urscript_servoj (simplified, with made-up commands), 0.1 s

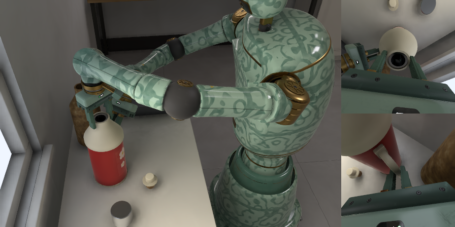R joints 74 15 -69 82 -139 63 -14, 621 58 840, 38 58 -72, 84 -54 0, 13. L joints 120 21 -106 63 -106 109 -39, 625 159 988, -1 0 -100, 70 71 -1, 56. Torso joints 231. Base. Camera 441 942 1688, -3 -75 -66, -100 4 0
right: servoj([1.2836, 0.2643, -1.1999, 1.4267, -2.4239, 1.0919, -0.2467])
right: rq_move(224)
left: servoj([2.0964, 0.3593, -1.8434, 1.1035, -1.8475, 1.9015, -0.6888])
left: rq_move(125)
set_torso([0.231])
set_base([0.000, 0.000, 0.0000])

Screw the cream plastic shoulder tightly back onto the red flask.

right: servoj([1.2833, 0.2655, -1.2017, 1.4291, -2.4294, 1.0893, -0.2470])
right: rq_move(254)
left: servoj([2.1140, 0.3535, -1.8786, 1.1079, -1.8224, 1.8845, -1.1352])
left: rq_move(148)
